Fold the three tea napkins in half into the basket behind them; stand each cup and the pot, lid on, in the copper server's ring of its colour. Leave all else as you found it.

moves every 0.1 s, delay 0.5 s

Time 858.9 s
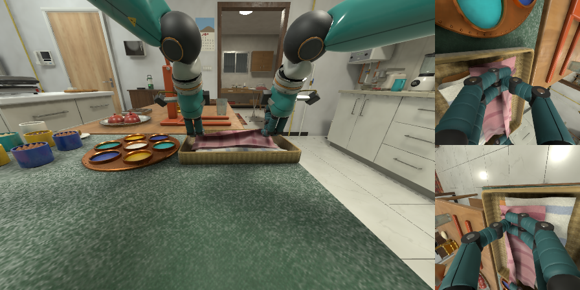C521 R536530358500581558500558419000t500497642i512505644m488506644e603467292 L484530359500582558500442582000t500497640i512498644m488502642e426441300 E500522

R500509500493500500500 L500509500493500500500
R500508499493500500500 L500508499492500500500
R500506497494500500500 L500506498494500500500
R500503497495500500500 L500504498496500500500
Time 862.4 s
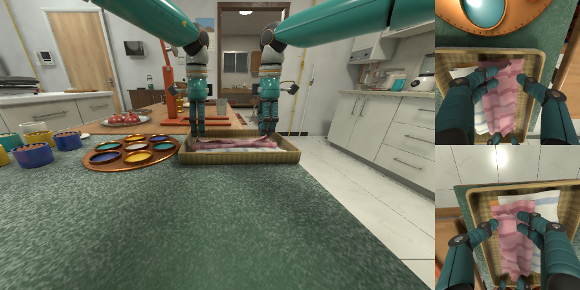C521 R535531363500600501500501400030t500476645i512523647m488523647e580468302 L485531363500600500500500600030t500524646i512477647m488477646e441456305 E500522

R497507498498500500500 L502503489501500500500t500484494i500513496m500512496
R498508499498500500500 L502505490t500498500i500502500m500502500
R500509500498500500500 L501507494t500507503i500495502m500495502
R500509500498500500500 L500509498
R500509500498500500500 L500510499500500500500
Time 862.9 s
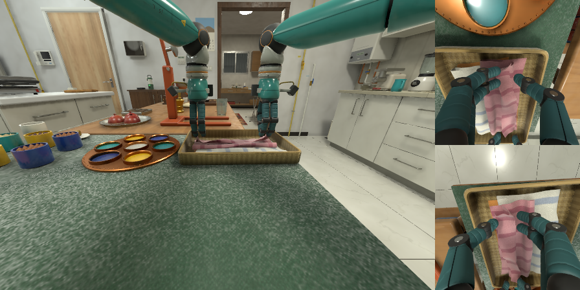C521 R535532362500600499500499400030t500476645i512523647m488523647e579468302 L485531360500600501500499600020t500519644i512481646m488481646e438455304 E500522

R500508500498500500500 L500509500t500503501
R500506500 L500507500
R500503500 L500505500
R500503500
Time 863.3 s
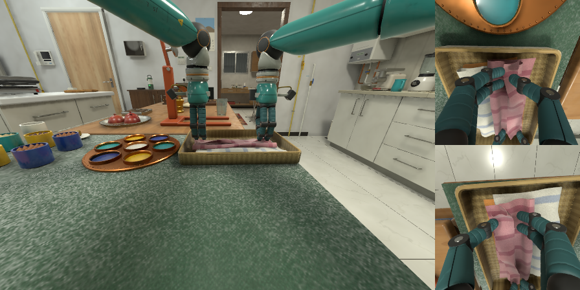C521 R534536362500600496500496400030t500476645i512523647m488523647e577471303 L486534357500600502500498600015t500516644i512484646m488484646e437455304 E500522

hold
hold
R500502500t500495501i500504500m500504500 L500501502499500500500t500505500i500495500m500496500
R500502501t500494501 L500501503498500500500t500515500i500486500m500487500
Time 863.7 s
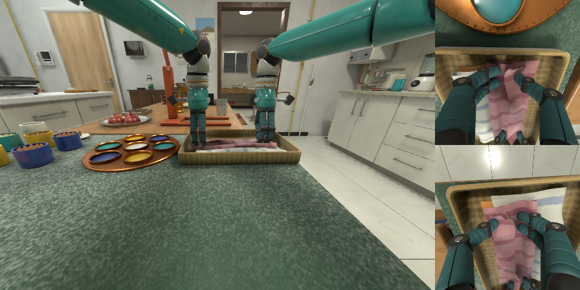C521 R534538362500600494500494400030t500476645i512523647m488523647e575472303 L486537357500600502500498600021t500520646i512481647m488481646e437457304 E500522

R500502502t500493501i500503500 L500501504497500500500t500518499i500485500m500486500
R500502503t500493501 L500501504497500500500i500486500m500487500
Rt500494501 L501501504497500500500t500504500i500493500m500491500
Rt500494501 L500501504497500500500t500498500i500498500m500493500
